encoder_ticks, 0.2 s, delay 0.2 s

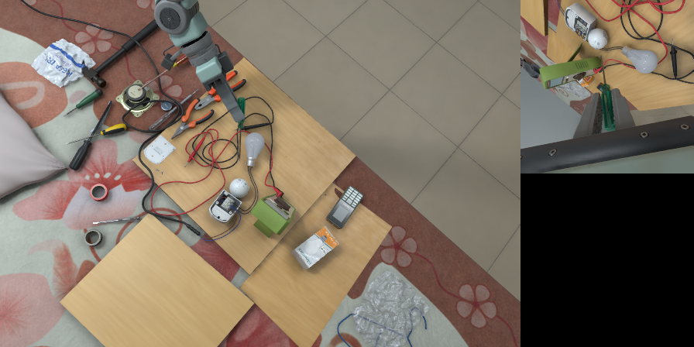R joints 41 1 5 17 39 -36 160, 300 -16 200, -9 73 -68, -47 -63 -62, 17. Torso joints 454. Base. Camera 601 297 1013, -29 -19 -94, -77 62 11
2516,2062,2107,2238,2496,1634,3873,17,454,0,0,2048

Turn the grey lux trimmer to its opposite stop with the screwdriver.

2489,2071,2094,2212,2476,1663,3855,1,454,0,0,2048
